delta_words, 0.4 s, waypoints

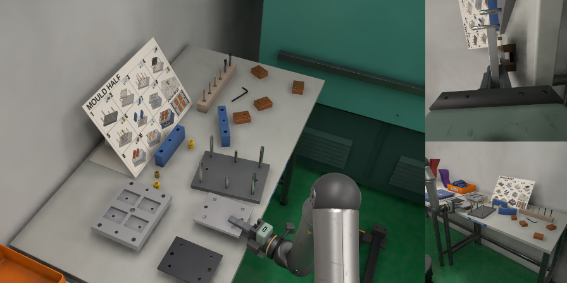R 57 1085 725, -80 4 60, 3 100 -3, 12. Base. Camera 1991, 0 72 70, 100 0 0

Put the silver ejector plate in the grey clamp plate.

R left 2 up 142 away 14 tipaway 2 ccw 1 tipleft 1 close 12 B500500500
